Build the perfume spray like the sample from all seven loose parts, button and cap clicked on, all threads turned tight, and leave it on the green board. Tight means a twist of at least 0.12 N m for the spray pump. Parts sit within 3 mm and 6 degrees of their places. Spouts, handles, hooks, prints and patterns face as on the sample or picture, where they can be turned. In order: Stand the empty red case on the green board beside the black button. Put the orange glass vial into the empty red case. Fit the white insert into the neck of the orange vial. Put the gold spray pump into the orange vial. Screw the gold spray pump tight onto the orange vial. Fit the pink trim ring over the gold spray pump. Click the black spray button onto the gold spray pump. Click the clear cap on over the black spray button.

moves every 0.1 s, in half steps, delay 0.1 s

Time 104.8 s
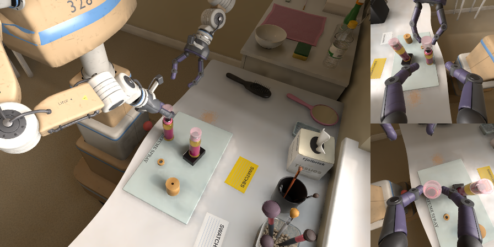C553 R486668392546579541566500425032t500476645i500524646e415606325 L499658418455562435418500557055t500536646i500464646e510613513

hold
hold
hold
hold
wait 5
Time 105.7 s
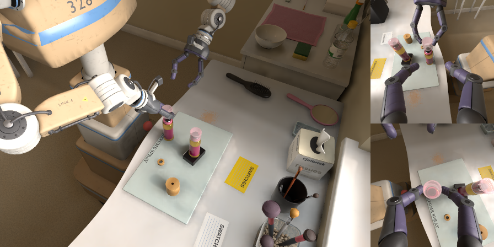C553 R486668392546579541566500425032t500476645i500524646e415606325 L499658418455562435418500557055t500536646i500464646e510613513

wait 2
R500502500
R499508498497500499500
R498516501
R498522501
R498526501
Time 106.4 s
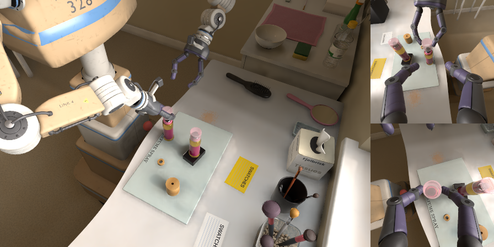C553 R486671392546579540567499425032t500476645i500524646e414607326 L499658418455562435418500557055t500536646i500464646e510613513

R498526501
R498520501
R496512501
hold
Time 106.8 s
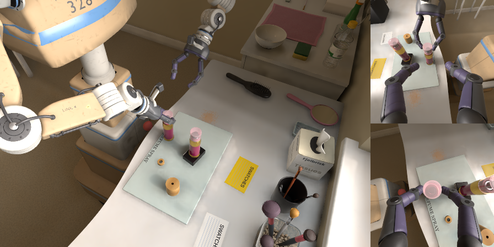C553 R486676392546579540567499425032t500476645i500524646e413610327 L499658418455562435418500557055t500536646i500464646e510613513

R498500501
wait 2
Rt500526489i500462481
R496498501t500539479i500448464
R496502501t500543473i500443455
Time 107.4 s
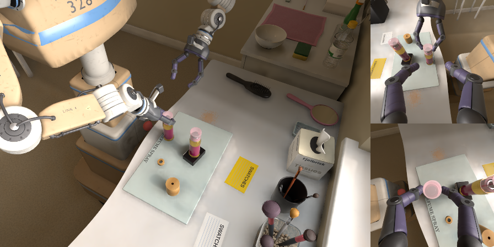C553 R486677392546579540566499425031t500476645i500523646e413610327 L499658418455562435418500557055t500536646i500464646e510613513

R496504501t500543473i500443454
R498506501
R497510499i500442454
R496512499t500541475
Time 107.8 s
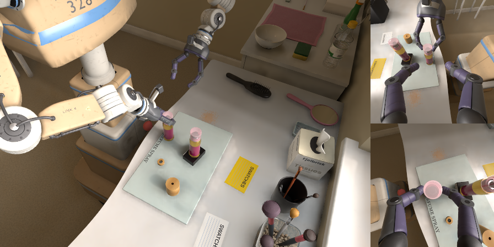C553 R486677392547579540566499425030t500478644i500524646e413610327 L499658418455562435418500557055t500536646i500464646e510613513

R496514499
R496516499
R496518499
Rt500542474i500442455
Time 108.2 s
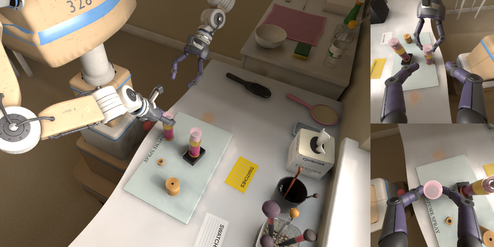C553 R486678392547578540566498425030t500478644i500524645e412611327 L499658418455562435418500557055t500536646i500464646e510613513

R496518499
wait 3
R496512499
R497504499t500533483i500451471
R498498501t500512496i500480494
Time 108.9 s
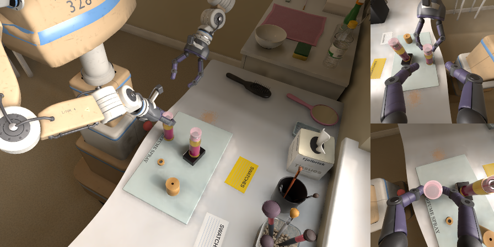C553 R486677392547579540566499425030t500478644i500524646e413610327 L499658418455562435418500557055t500536646i500464646e510613513

R499494503t500499500i500501500
Rt500497500i500503500
R499494503t500496500i500504500
Rt500492501i500507500
